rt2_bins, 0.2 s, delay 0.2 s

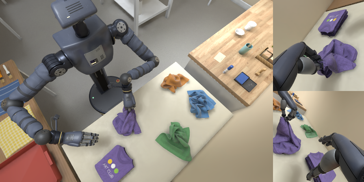R 478 -316 1022, 28 33 -90, 58 69 43, 96, tips 15 -12 123, 21 106 124, 4 106 125, -13 107 122, -28 104 102. L 466 -23 952, 13 -7 -99, -86 49 -15, 0, tips 16 -42 125, 21 -56 126, 4 -54 126, -13 -47 121, -27 -49 109. Base. Camera 684 -140 1839, -29 26 -92, 63 78 2

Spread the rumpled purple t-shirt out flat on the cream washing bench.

0 128 128 128 128 128 128 0 128 128 128 128 128 128 128 128 128 128 128 128 128 128 128 128 128 128 128 128 128 255 128 128 128 128 128 128 128 128 128 128 128 128 128 128 128 128 128 128
